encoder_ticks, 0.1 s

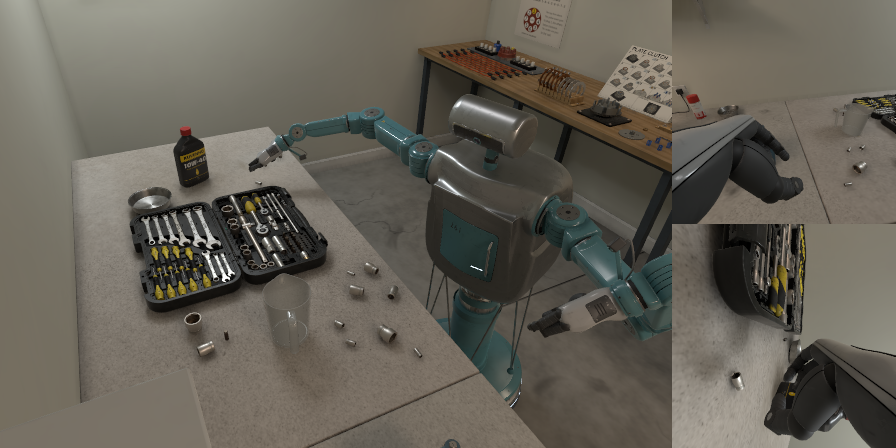R joints 92 107 -90 71 119 -24 -81, 391 -818 920, 23 -67 -71, 96 25 8, 12, tips 18 28 106, 18 66 107, 6 43 74. L joints 86 62 -16 81 97 -101 27, 519 394 1143, -6 -61 -79, -100 9 0, 17, tips 15 -24 124, 15 -70 126, 7 -43 74. Torso joints 193. Base. Camera 1230 618 1807, -54 -62 -57, -76 65 1
3090,3266,1026,2854,3407,1777,1122,12,18,28,106,18,66,107,6,43,74,3023,2755,1867,2966,3146,897,2352,17,15,-24,124,15,-70,126,7,-43,74,193,0,0,2048

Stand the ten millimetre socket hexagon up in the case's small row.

3099,3265,1003,2855,3421,1790,1109,13,18,27,106,18,67,107,6,43,73,3024,2755,1867,2966,3146,897,2353,16,15,-25,124,15,-69,126,7,-43,74,193,0,0,2048
